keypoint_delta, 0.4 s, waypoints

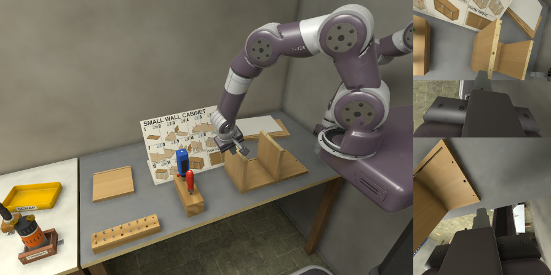R 508 748 952, -25 94 -22, 96 27 7, 0. L 91 613 790, 21 87 45, 87 -38 32, 0. Base. Camera 1659, -1 57 82, 100 2 0

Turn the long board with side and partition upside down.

R492515496499501504499501503 L500501500500500500500500500 B500500500
